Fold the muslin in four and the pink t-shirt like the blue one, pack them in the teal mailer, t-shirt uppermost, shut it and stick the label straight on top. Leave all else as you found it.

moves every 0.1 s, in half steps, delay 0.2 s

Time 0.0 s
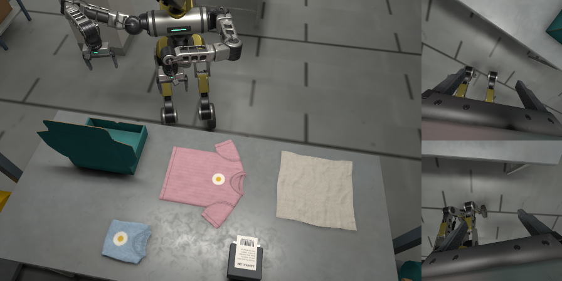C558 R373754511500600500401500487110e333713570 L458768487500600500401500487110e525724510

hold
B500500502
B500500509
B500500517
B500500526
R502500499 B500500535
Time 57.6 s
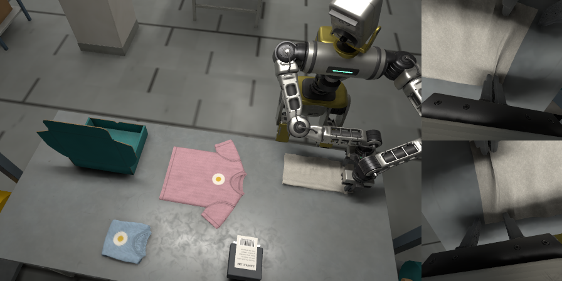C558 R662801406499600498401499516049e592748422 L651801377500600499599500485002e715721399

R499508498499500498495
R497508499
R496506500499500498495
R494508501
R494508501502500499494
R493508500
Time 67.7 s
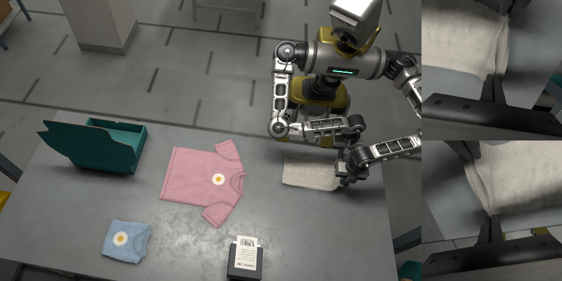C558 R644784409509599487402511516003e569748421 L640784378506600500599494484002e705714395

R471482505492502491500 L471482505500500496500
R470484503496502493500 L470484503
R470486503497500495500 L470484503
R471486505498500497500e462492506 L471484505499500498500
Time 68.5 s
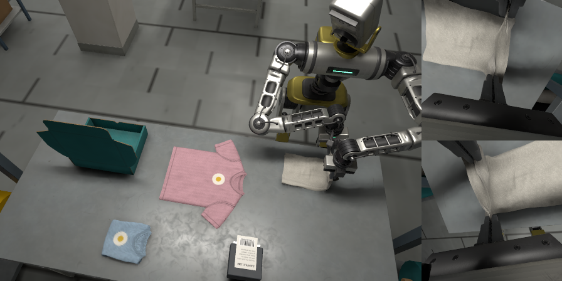C558 R631777411520596480404523515003e551747425 L626776380509600499598491485002e692710393

R465502506 L465502506
R460508507499500498500 L460508507
R457512506 L457512506
R456516507 L456516507
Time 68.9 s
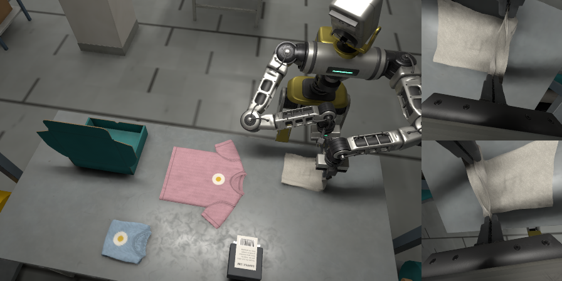C558 R623777412522595479405525516003e542747430 L619777382510599500598490485002e683711393

R458520508 L458520508
R460522507 L460522507
R462524506501500502500 L462524506
R464526505502500503500 L463526507
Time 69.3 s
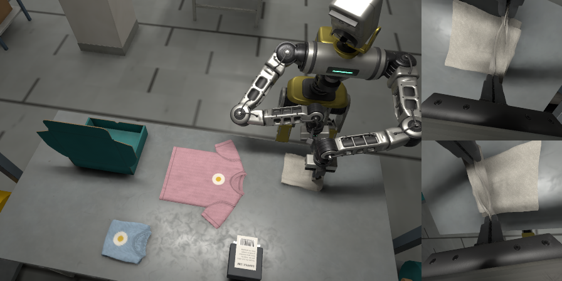C558 R614781414522595479405525516003e533746438 L610781383510599500598490485002e674714394

R466530505500500504500 L466530505498500501500
R467532507500500504500 L468532504499500503500
R467536507500500504500 L468536504
R472534504500500504500 L472534504
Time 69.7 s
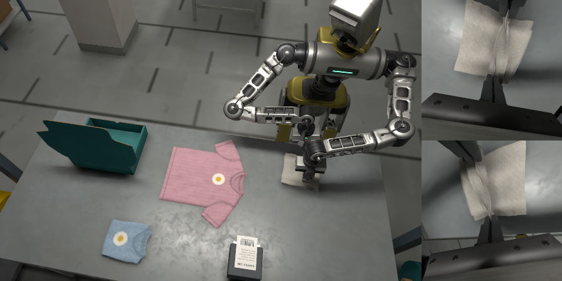C558 R606787415519596480404523516003e527746444 L602787384510600499598490485002e666718396

R483522503 L483522503
hold
hold
hold
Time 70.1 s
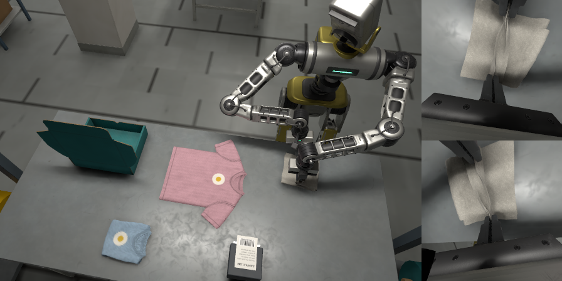C558 R602792415517596480403521516003e524746448 L598792385509600499598491485002e662721398

R493506500 L493506500499500503500e498496501
R487514501501500497500 L487512501500500504500
R485516502500500496500 L485514502500502504500
R487514501 L483514503501502506500
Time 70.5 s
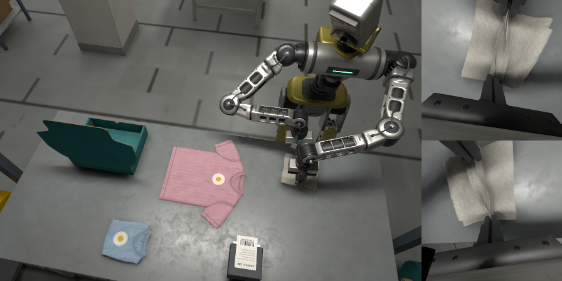C558 R601794416518596480404521516003e523745450 L597793385507600499599493485002e661721398

R488512502 L487512501500500504500
R489512504 L489512501499500503500
R489510504 L491510500499500503500
R490508503500498500505 L493508500499500503510
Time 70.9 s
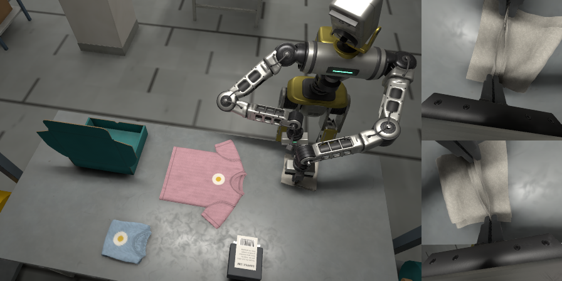C558 R598796416519596480404523516003e520745453 L594796385504600499599496484002e660723400

R494506501501498502500 L493504500500500504507
R494502501500500504508 L494502501
R494500501501500506500 L494500501502500503506
R494500501501500506507 L494500501502500503513
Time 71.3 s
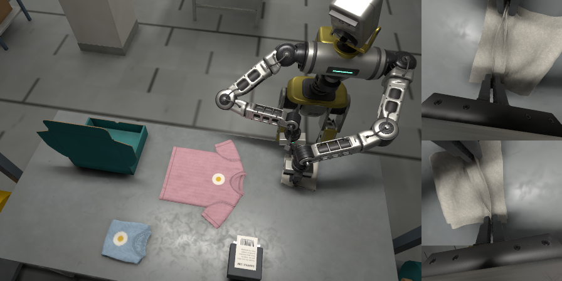C558 R596798416518596480403521515015e519744454 L592797385502600499599498484008e660724400

R496500500501500506500 L496500500
R496498500501500506507e503496489 L496500500499500503507
R497496499500500504500e502494487 L496498500500500504500
R498496501500500504500
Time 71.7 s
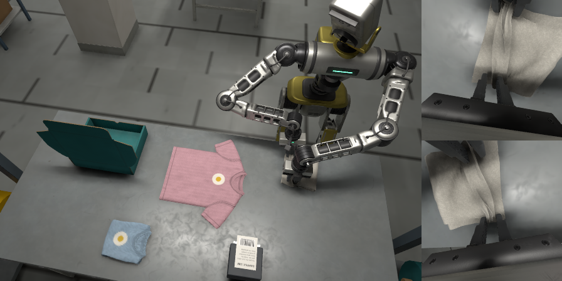C558 R595797417513597481403516515029e520744453 L591797385500600500599500484028e660724400

hold
R500500500
L500500500
hold
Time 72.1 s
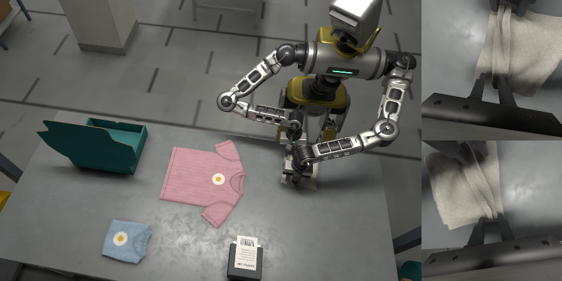C558 R595797417512597481402515515029e520744451 L591796385498600500599502484028e660724400

L500498500
L498490501
L498480501498500501503
L500478500
L500480500500498500511
L500486500
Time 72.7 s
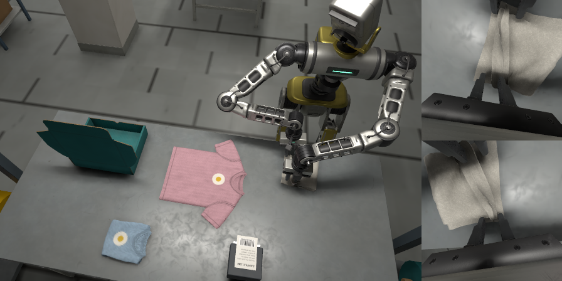C558 R595797417512597481402515515029e520744451 L590794386498600500599502484031e661723399

L500490500500500500510
L503492501
L504494500500500500510
L504496500
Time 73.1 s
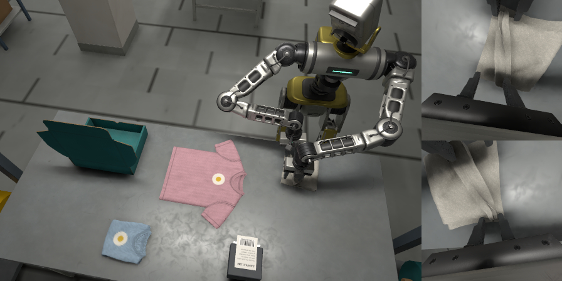C558 R595797417512597481402515515029e520744451 L591791385498600500599502485050e661722399

L503496498
hold
hold
hold
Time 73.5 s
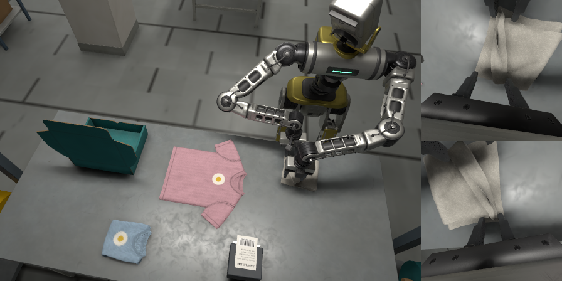C558 R595797417512597481402515515029e520744451 L591790385498600500599502485060e662721398

R502500499500500504500 L518504503502500508493
R502500499501500506500 L535508505503500514487
R503500498501502506500 L539510503503500517500e569506484
R502500499501502506500 L528510505503502517493
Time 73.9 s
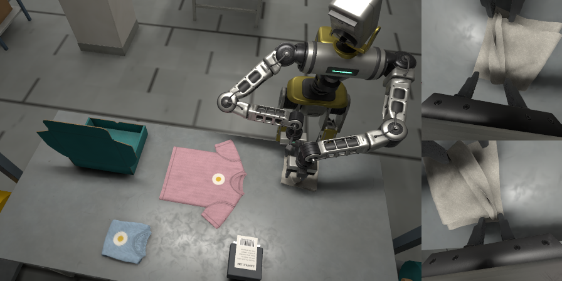C558 R595797417509598481402512515029e522744450 L595791386493600501599507485047e669722396

R500500500501500506500 L519512505504502516500
R502500499502500508500 L511514503504500516500
R500502500501500511500 L503516501502500512500
R498502501501500513500 L498518501502500508500
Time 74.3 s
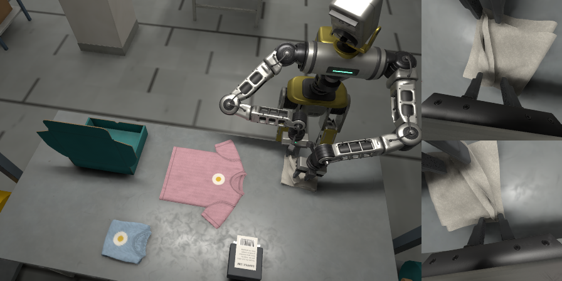C558 R595797416504598482402507516029e524745447 L600793387481598503597520485040e680724395

R497502499501500513500 L497518502502500508500
R497504499502500512500 L496514500501500506500
R496504500503500510500 L491508500500500504500
R495502503501500506500 L487504501
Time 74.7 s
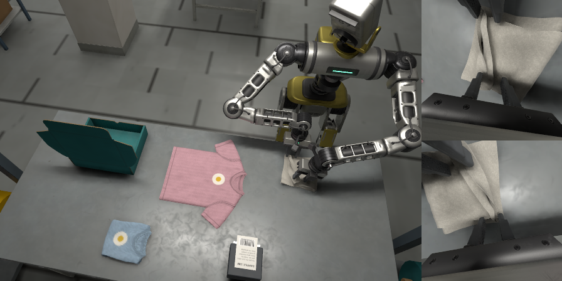C558 R595798416496598483401499516029e527747444 L599796387475597504596525485040e682727396

R490500503500500504500 L480500502
R488500502500500504500 L474498503
R484500504500500504500 L470500503
R482500505500500504500 L468500504
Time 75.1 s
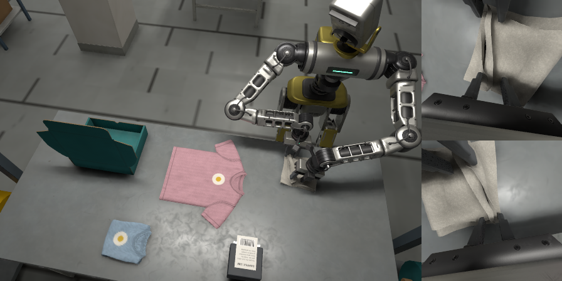C558 R593798417491598484401494516029e528747443 L596797387474596504595526485040e680728396

R482500505500500504500 L470498503
R481500504503500505500 L470498503
R481500504502500503500 L471500505
R481500504499500503500 L472500504
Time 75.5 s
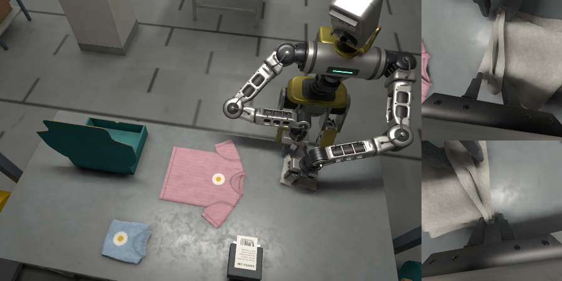C558 R589798418487598485402490516029e526746444 L588797388474597505595526485040e672729397

R480500505499500503500 L471500502
R480500505 L470498503
R480500505501500502500 L470498503
R480500505 L472498504
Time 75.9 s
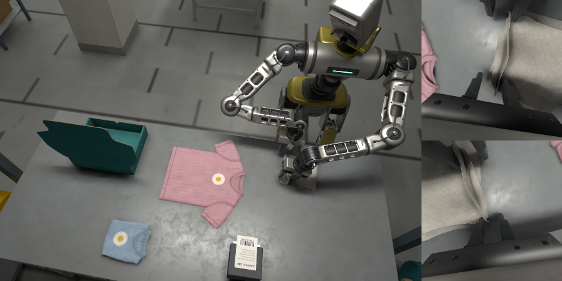C558 R585798419485598485402488516029e523744447 L582797389474596505595526485040e666729399

R482500505501500502500 L477498504
R486498503502500503500 L482498501
R489492501 L488494500
R491486500 L489486501e490486499
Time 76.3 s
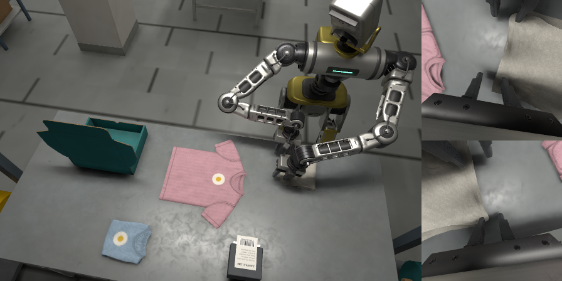C558 R581798420484598485402486516029e521743449 L577796389474596505595526485040e661729401

R491474500 L491474500
R493464500 L494466501
R496458500 L496460500
R497458502e495480491 L497462499
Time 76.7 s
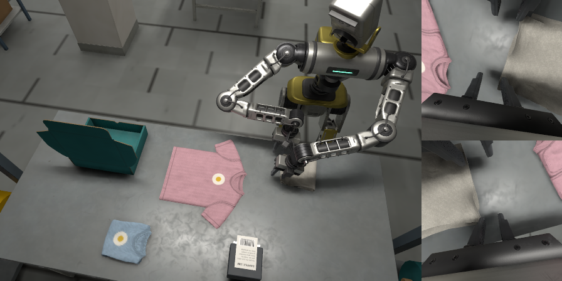C558 R579792420484598485402486515029e519740449 L575791390474596504595526485040e659726401

R498472501e496484493 L498474501
hold
hold
hold
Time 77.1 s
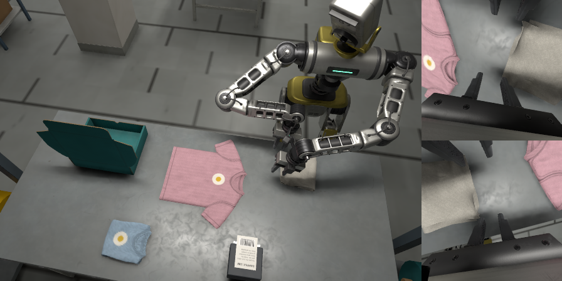C558 R579786420483598486402486515029e519738448 L575786390474596504595526485040e659723400

R508486498501500497500 L532486496500500496497
R519470496501500495500 L562470492499500489496
R525464495500500493500 L576464489498500488500
R523464496502500492500e508482474 L576466491498500488500
R521464497503500494500e507472468 L576466491498500488500
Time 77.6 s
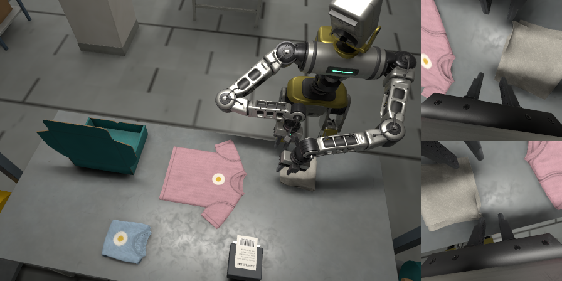C558 R581782419486598486402488515029e520737445 L583782389479598504596522485036e668720396

R523464496503500494500e506464467 L576466491499500489496
R523466496503500494500e505462469 L576466491500500488500e553466488
R523466496503500494500e509466472 L576466491499500487500
R523464496503500494500e508470474 L576466491499500487500
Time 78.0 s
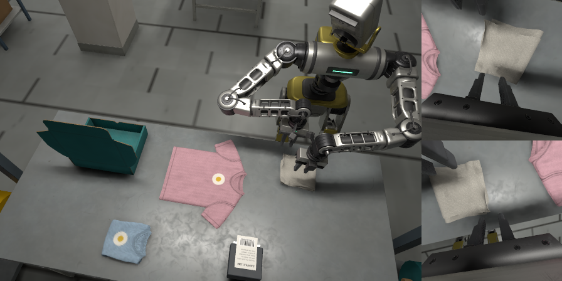C558 R586775419491599488401493515029e521730439 L600774387486599502598514485032e680713393

R523464496502500492500e509470479 L576466491498500488496
R523464496502500492500e508474482 L574466492498500488500
R520468495503500494500e510474481 L569468493499500489500
R512480498e508480486 L543480494500500493500
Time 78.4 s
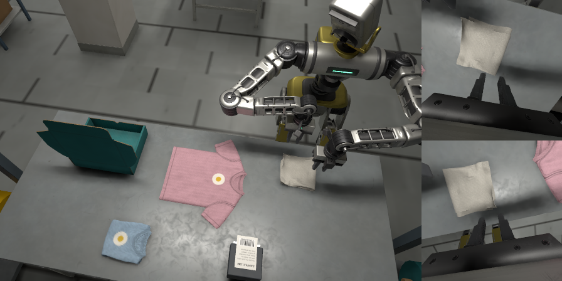C558 R591767418496599490401498515029e523724434 L616767385496600500599504485028e692707393

L515494498
R500500500
hold
hold
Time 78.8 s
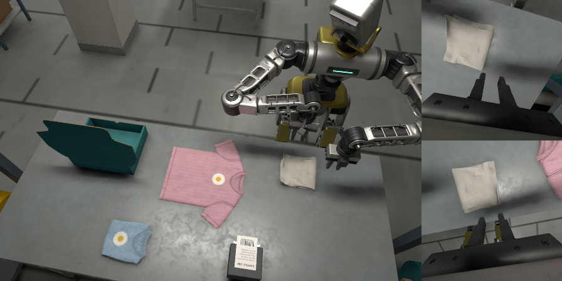C558 R594763417498600491401500515029e524721432 L624763384500600500599500485028e695705393

B500500497
B500500490
B500500483
B500500476
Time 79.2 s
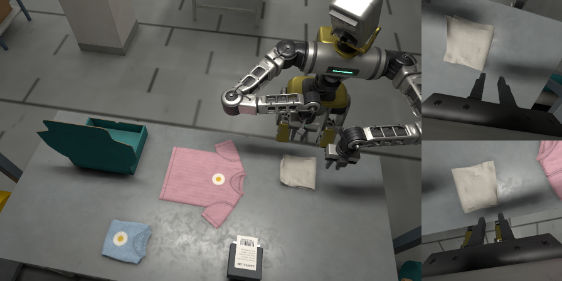C558 R593763418498600491401500516029e523721433 L623763384500600500599500484028e694705392

B500500469
R498500501 L498500501 B500500463
B500500457
B500500450
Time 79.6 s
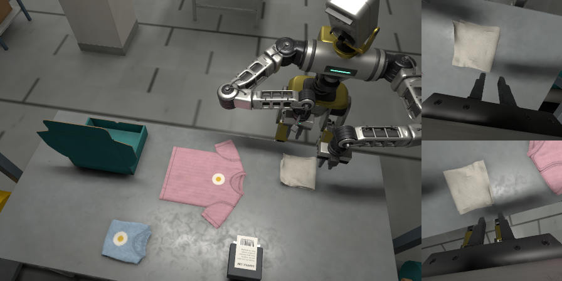C558 R587763422498600491403500525029e519721443 L613763386500600500597500475028e685705387

B500500444
B500500440
R500500500500502500500 B500500435
L500500500500502500500 B500500431
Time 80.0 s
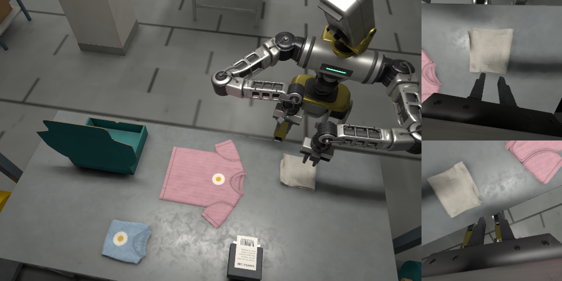C558 R577763431496600492409500541029e513721463 L597763391500600500591500459028e668705380

R498500501 L498500501 B500500427
B500500424
B500500420
B500500418
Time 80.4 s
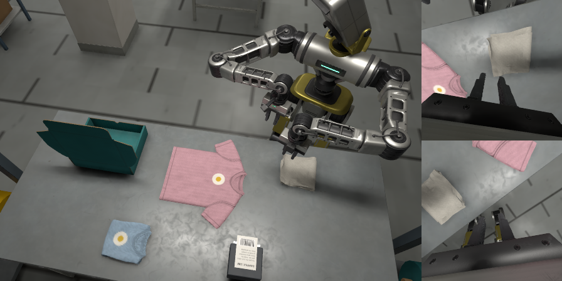C558 R566763444495600493420500560029e511721490 L577763401500600500580500440028e644705375

B500500417
B500500416
B500500415
B500500416
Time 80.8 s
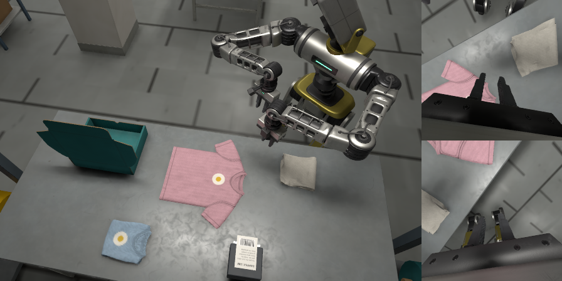C558 R558763460493600494435500576029e514721513 L559763415500600500565500424028e623705375

B500500417
B500500418
B500500419
B500500422
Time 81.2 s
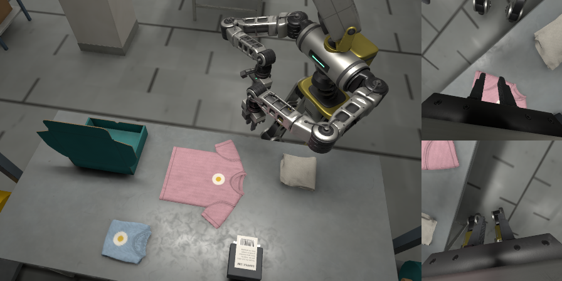C558 R553763483492600496459500591029e528721549 L542763439500600500541500409028e589705384

B500500425
B500500428
B500500432
B500500437
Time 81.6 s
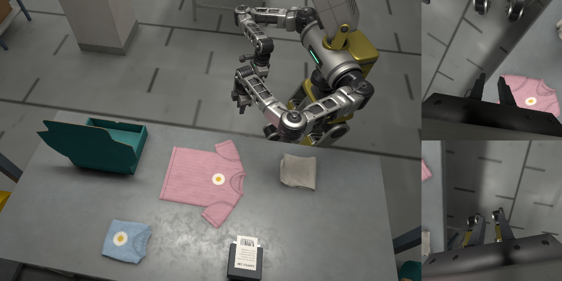C558 R555763501491600498481500598029e544721572 L534763461500600500519500402028e566705397

B500500443
B500500448
B500500454
R499500498 L499498498 B500500460
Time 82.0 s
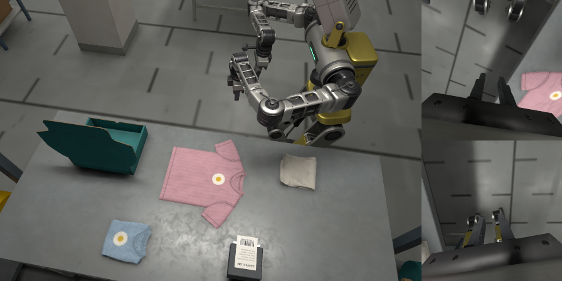C558 R558763515491600500499500600029e561721586 L531763479500600500501500400028e552705410

B500500466
L499500498 B500500472
B500500479
B500500487
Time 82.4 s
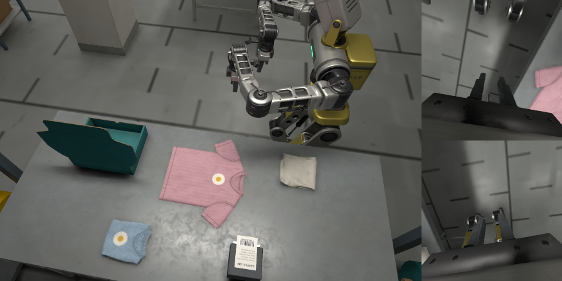C558 R562763523491600501509500600029e572721593 L531763490500600500490500400028e544705420

R499500498500498500500 L501500497500498500500 B500500494
B503500498
B510500500
B519500500
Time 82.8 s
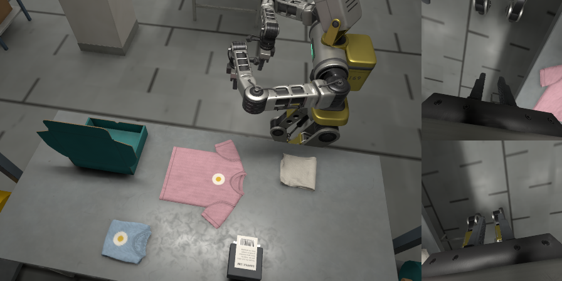C558 R562763524491600501511500599029e574721595 L531763493500600500489500401028e542705422

B528500500
B536500500
B544500500
B551500499
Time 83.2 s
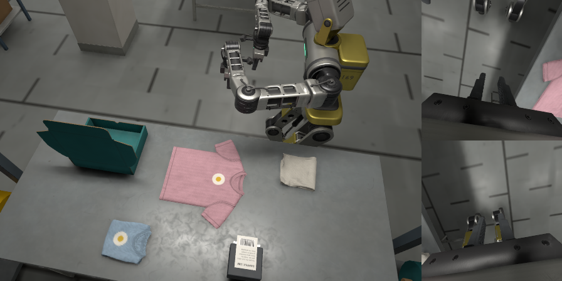C558 R551763525491600501511500599029e563721596 L520763494500600500489500401028e531705423

B557500499
B561500500
R500500500 B565500500
B568500500
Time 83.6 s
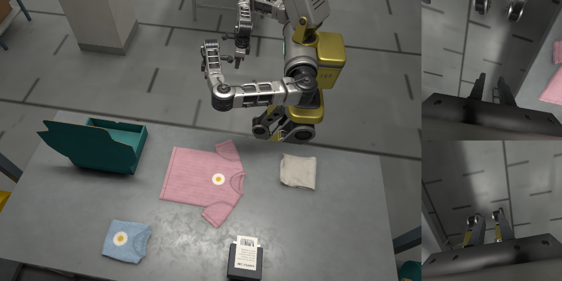C558 R527763528491600501511500599029e539721598 L495763496500600500489500401028e507705425

B570500499
B570500499
B569500499
B567500500
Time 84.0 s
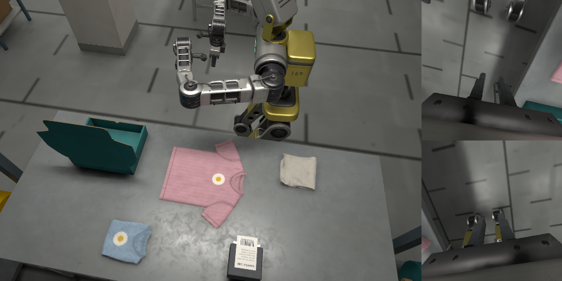C558 R501763530491600501511500599029e517721600 L469763499500600500489500401028e484705427

B564500500
B559500500
B554500499
B548500499
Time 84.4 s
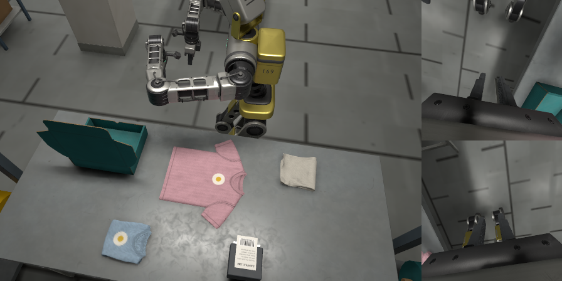C558 R469763534491600501511500599029e482721604 L437763502501600500488500401028e449705431

B541500500
B534500500
B525500500
B516500500
